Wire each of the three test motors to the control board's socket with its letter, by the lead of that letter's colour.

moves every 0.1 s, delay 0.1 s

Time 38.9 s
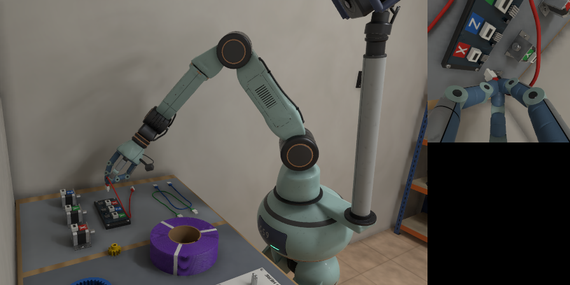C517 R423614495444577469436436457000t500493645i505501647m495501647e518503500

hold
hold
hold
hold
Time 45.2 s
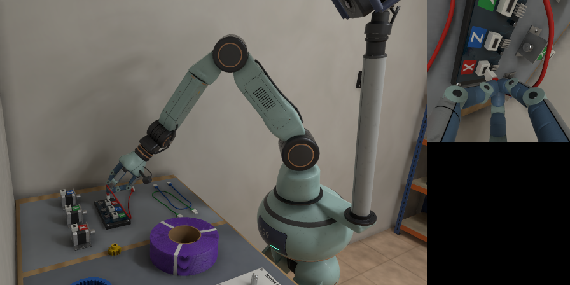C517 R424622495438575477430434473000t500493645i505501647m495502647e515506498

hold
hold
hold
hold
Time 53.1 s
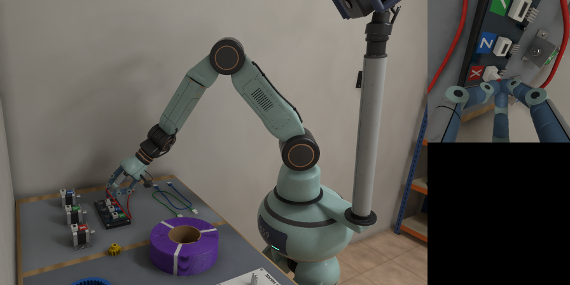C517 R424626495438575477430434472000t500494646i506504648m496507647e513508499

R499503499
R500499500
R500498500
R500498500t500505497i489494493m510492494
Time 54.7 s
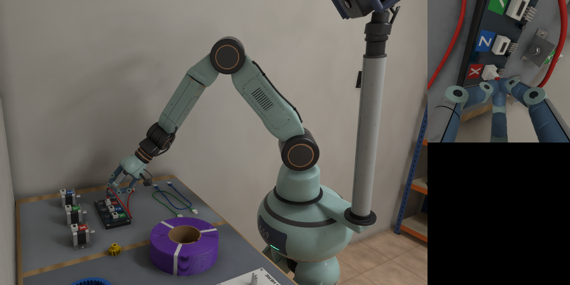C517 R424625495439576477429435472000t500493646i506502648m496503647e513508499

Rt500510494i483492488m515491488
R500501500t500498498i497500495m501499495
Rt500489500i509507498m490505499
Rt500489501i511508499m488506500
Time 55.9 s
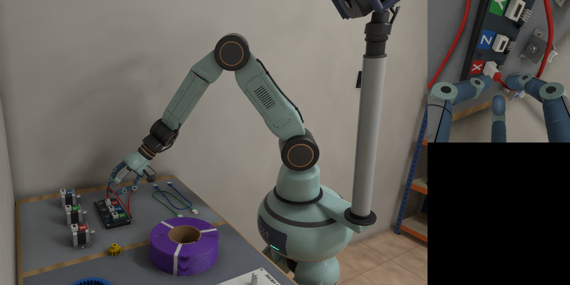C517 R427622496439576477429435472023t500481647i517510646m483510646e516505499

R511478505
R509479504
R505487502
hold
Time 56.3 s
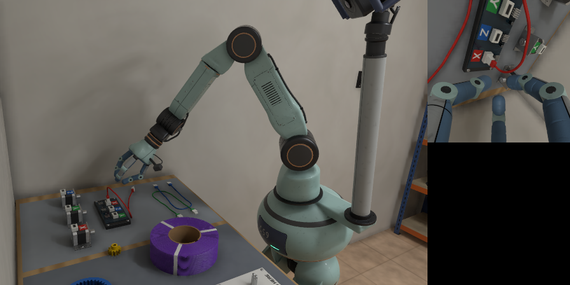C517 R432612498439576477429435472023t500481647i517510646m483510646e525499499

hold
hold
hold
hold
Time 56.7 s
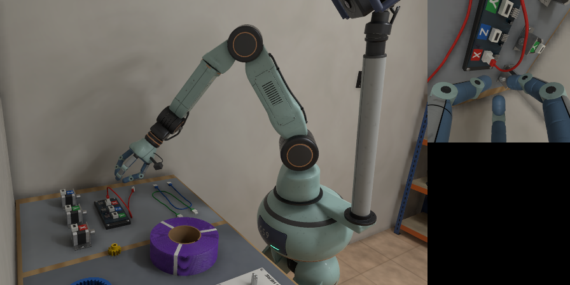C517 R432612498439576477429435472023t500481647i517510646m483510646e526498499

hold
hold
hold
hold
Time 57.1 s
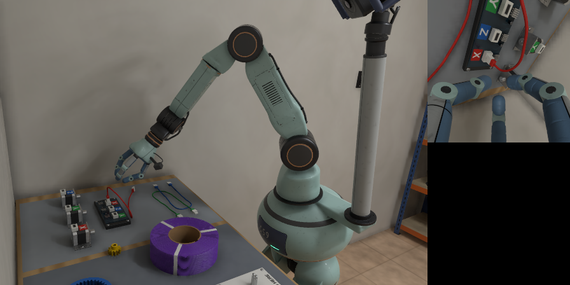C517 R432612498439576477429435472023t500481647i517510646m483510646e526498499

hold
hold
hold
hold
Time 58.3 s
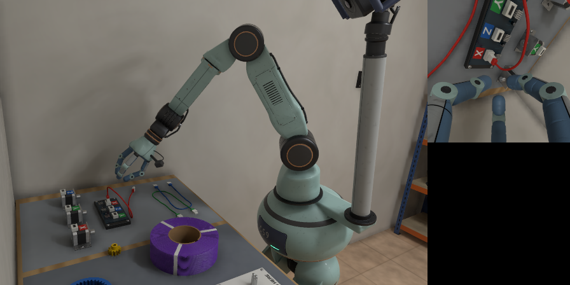C517 R432610499443579477429438465023t500481647i517510646m483510646e526498499

R502502511513487493500
R502503510514486492500
R502504510515485492500
R502504510517483492500
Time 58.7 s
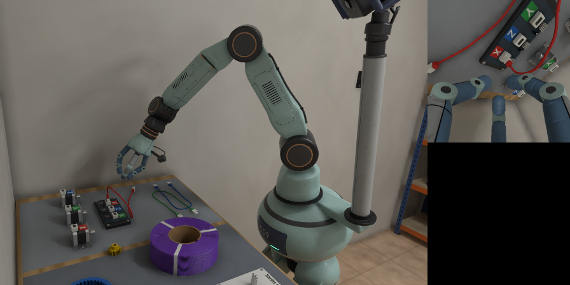C517 R434611504456588483434455440023t500481647i517510646m483510646e526498500

R502505509517483491500
R502505509517483491500
R502505509517483491500
R502506508518483491500
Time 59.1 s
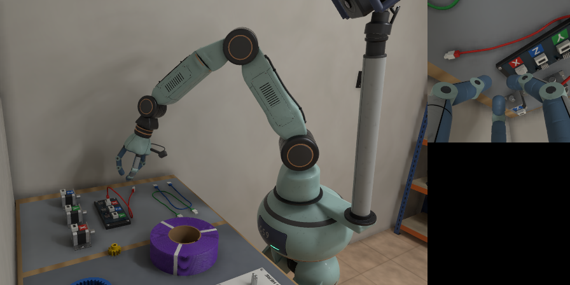C517 R435613508468595494446477419023t500481647i517510646m483510646e522500499

R501507508518483491500
R501507507517483491500
R501507507517483491500
R501507507517483492500
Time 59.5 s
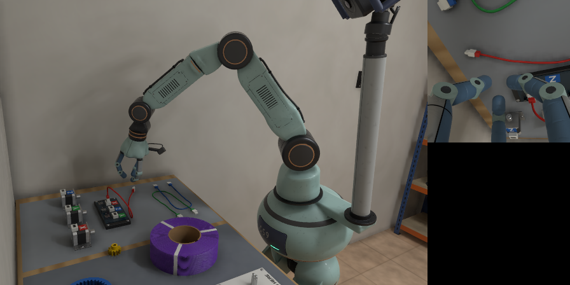C517 R436616512481597512468506406023t500481647i517510646m483510646e518504497

R501509507517483492500
R501510507517483491500
R501512507518483491500
R501513507517483492500
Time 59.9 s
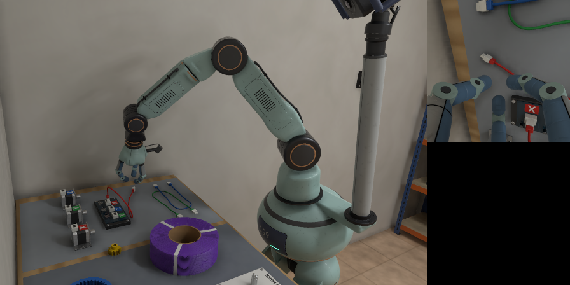C517 R436620516488593535499535406023t500481647i517510646m483510646e514508493

R500512505513486493500
R500510504510491495500
R500507502506495497500
hold
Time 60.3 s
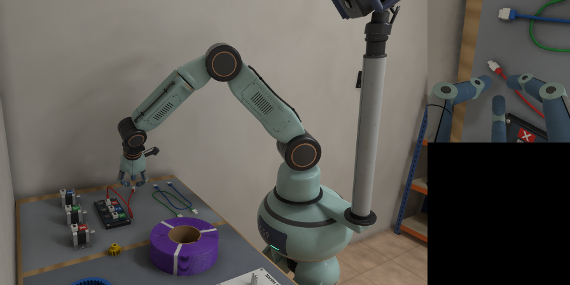C517 R436625518488587548518550415023t500481647i517510646m483510646e509512490

hold
hold
R498510503505504501500t500503499i497498499m503498499
R496520506509508502500t500513494i485491492m515492492
R495523507511509503500t500504499i496498499m504498499
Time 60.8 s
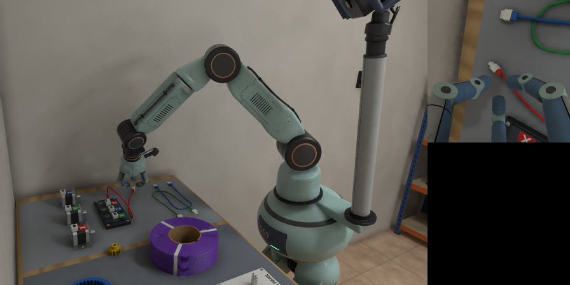C517 R436627519489585552518553417022t500482647i517510646m484509646e507515489

R496519507511508502500t500512494i486492492m514492492
R498513504507506501500t500495503i505503504m495503504
R499508502504503501500t500503499i495497498m505497498
R500504502t500493504i507504505m493504505
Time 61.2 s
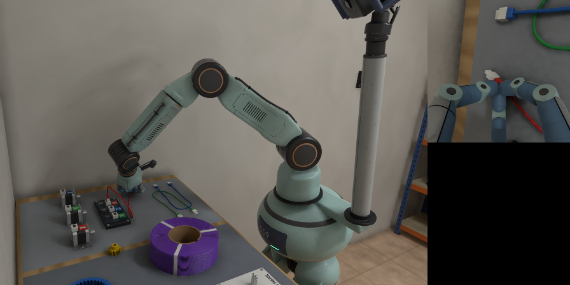C517 R435635522494576565507565424000t500491643i507504642m493504642e500525487

Rt500496502i505503503
R500500500
hold
hold
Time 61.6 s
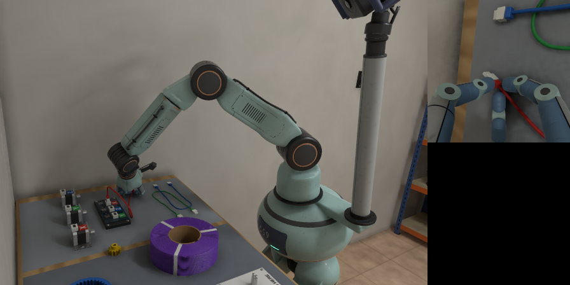C517 R435636523494575566506566425012t500486646i512507646m488507646e499526487

R500501500
hold
R500502500i501501501
hold
Ri501502501m498502501
Rm498503501
Rt500505500i497500501m503500501
R500502501i496499501m504499501
R500504501
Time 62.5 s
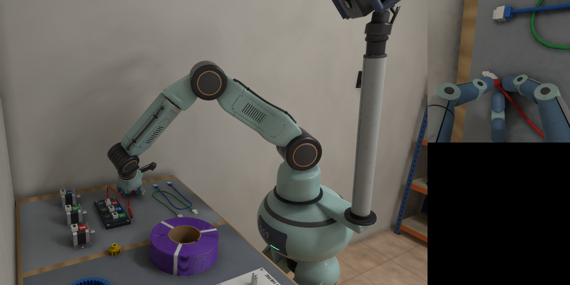C517 R435636522494575566507566425013t500485646i513506646m487506646e499526486

R500505501t500500499i495498500m505498500
R500506501t500500499i495498500m506498500
R500506501i495498500
Rt500501500i494499500m506499500
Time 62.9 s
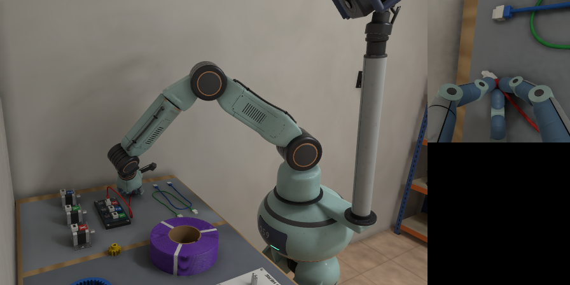C517 R435636522494575566506566425006t500486647i509503647m491503647e499526486

Ri493499499m507499499
Ri496501499m504501499
Rt500508496i489497494m511497494
Rt500509496
R500501503m511497494
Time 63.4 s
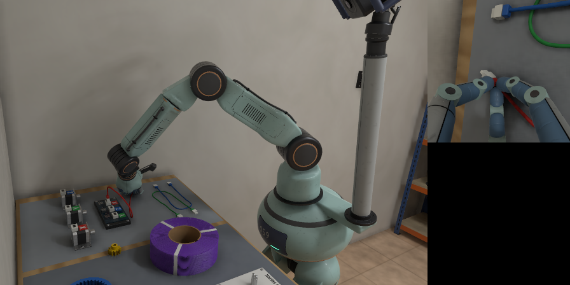C517 R435636522494575566507566426004t500485647i507501648m493501648e499526486

R500497502t500508497
R500493502
R500490501
R500487500i489496494m511496494
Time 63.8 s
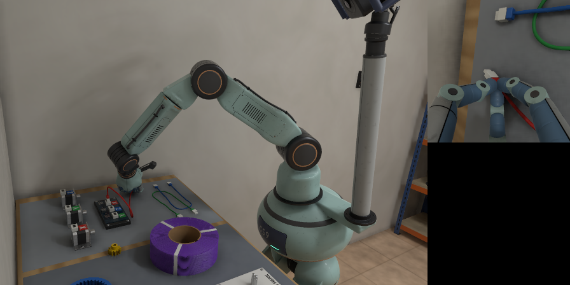C517 R435634523494575566507566425000t500489645i507501647m493501647e499525487

R500486500t500505498i488496493m512496493
R500485500i487495493m514495493
R501485500t500506497i486494492m515494492
R500491500t500507497i485494491m516494491
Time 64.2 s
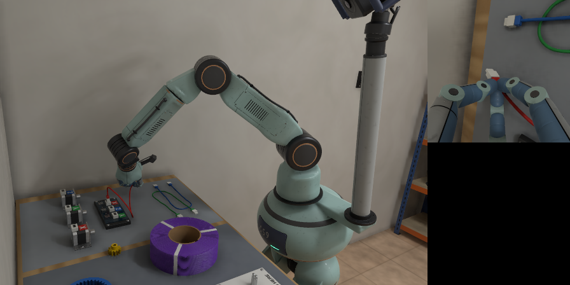C517 R435629523494575566507566425000t500490645i507501647m493501647e502522487

R500497500t500508496i483493490m517493490
Rt500506497i485495492m514495492
Rt500503499i489497495m510497495
Rm511497494
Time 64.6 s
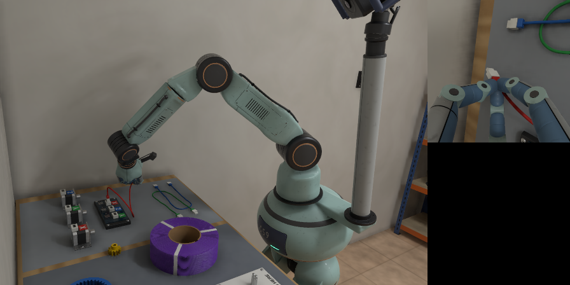C517 R435627523494575566507566425000t500490645i507501647m494501647e503520487

Rt500504498i488496493m512496493
Rt500506497i486495492m514495492
R500498499499501500500i485494492m515494492
R503487494497505500500t500507497i484494491m516494491
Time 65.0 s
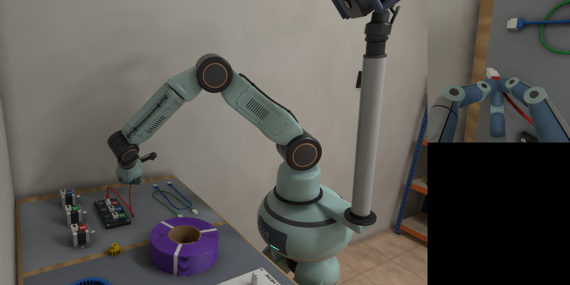C517 R435627522494575566507566425000t500490646i507501648m494501648e503520487

R507477487495511500500t500508496i483493490m517493490
R513472477491517501500t500509496i482492489m518492489
R517473471489521502500t500510495i481492488m519492488
R517476469488523503500i480491487m520491487
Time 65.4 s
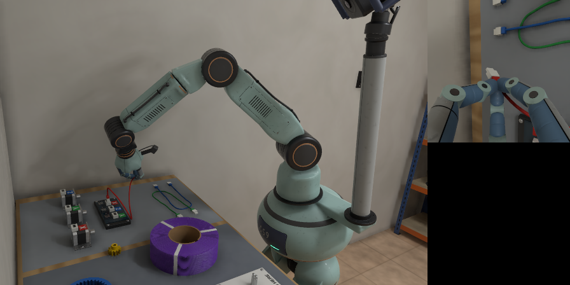C517 R439617515505581558491558419000t500491646i506501648m494501648e506516487

R516480470488524504500t500511494i479491486m521491486
R514483471488524505500t500508496i483493490m517493490
R513485472488524506500t500504498i488496494m512496494
R511487473489523507500t500503498i489496494m511496494
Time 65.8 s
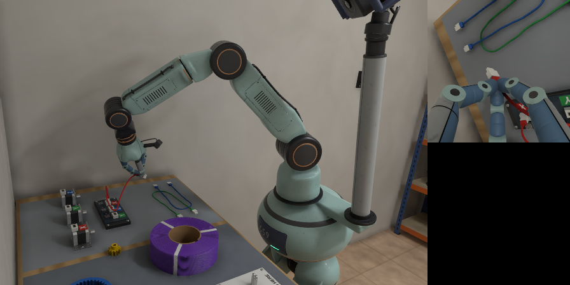C517 R445609503515590542462544419000t500491646i506501648m494501648e512511487

R510488473490524507500t500504498i488496493m513495493
R508489474491523508500t500506497i486495492m514495492
R506490473492524509500i485494492m515494492
R505491473492524510500t500507496i484493490m516493490
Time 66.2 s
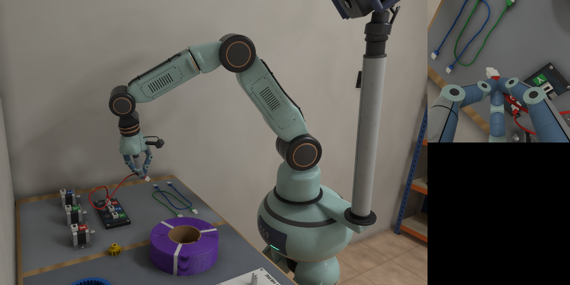C517 R450604491516596523432527432000t500490646i506501648m494501648e518505487

R503492473493523511500t500508496i483493490m517493490
R500492473494523511500t500509496i482492489m518492489
R497493473495523511500t500508496i484493490m516493490
R494495473497523512500t500505498i487495493m513495493
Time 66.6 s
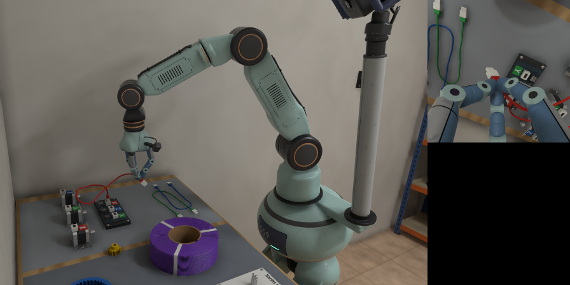C517 R450600477504600509407507463000t500491646i506501648m494501648e525500486

R491496474498523512500t500504498i489496494m511496494
R488497473498523512500i488496494m512496494
R485499474499524513500t500505498i487495493m513495493
R483500475501524513500t500506497i486495492m514494492
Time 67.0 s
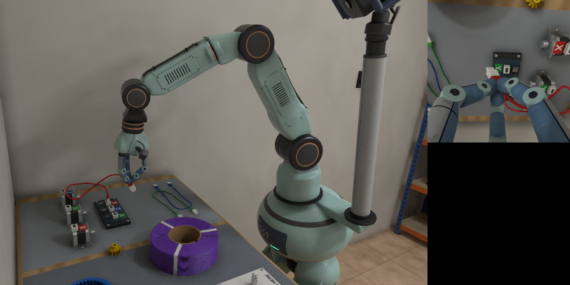C517 R446599467490599507401491492000t500490646i506501648m494501648e528499484

R480501475502523512500t500507497i484494491m516494491
R478502475503523512500t500508496i483493490m517493490
R476504476504523512500t500509495i482492489m518492489
R473506476505524511500t500508496i484493490m516493490
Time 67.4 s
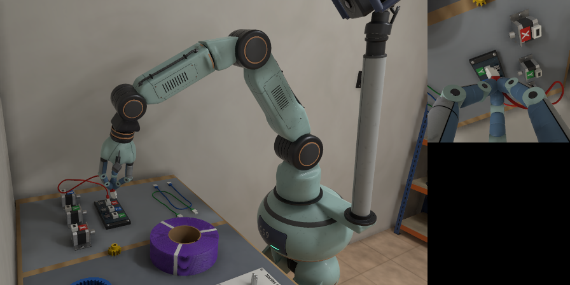C517 R436599455475595518409471530000t500491646i506501648m494501648e525502477

R471509475506524511500t500504498i488496494m512496494
R466514474508523511500
R466518475508521509500i488496493m512495493
R475521482506516507500t500506497i486495492m514494492
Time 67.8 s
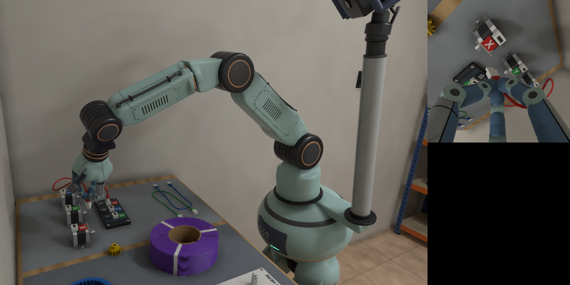C517 R423604445471588538430454554000t500490646i506501648m494501648e513517465

R485520489504511505500i485494491m515494491
R494511495t500507496i484493490m516493490
Rt500504498i488496494m512496494
hold
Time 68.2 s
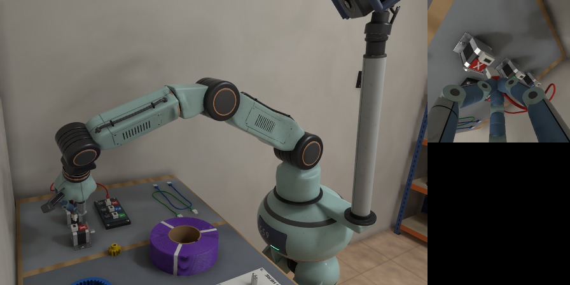C517 R417610441472584546440447561000t500491646i506501648m494501648e505534457

hold
Rt500505498i487495493m513495493
Rt500506497i486494492m514494492
Rt500507497i485494491m515494491
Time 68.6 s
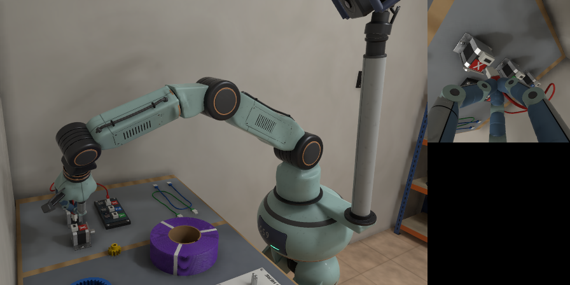C517 R417610441472584546440447560000t500490646i506501648m494501648e505534457

Rt500508496i483493490m516493490
Rt500506497i486495492m514495492
Rt500504498i488496494m512496494
hold
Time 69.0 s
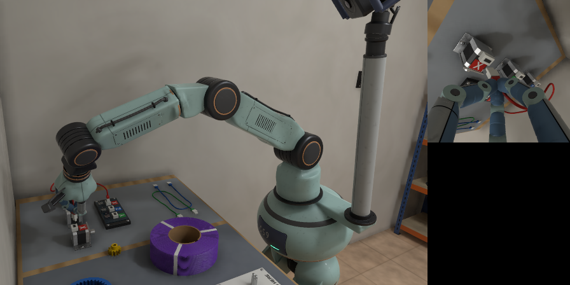C517 R417610441472584546440447560000t500491646i506501648m494501648e505534457

Rt500505498i487495493m513495493
Rt500506497i486495492m514494492
Rt500507497i485494491m515494491
Rt500508496i484493490m516493490
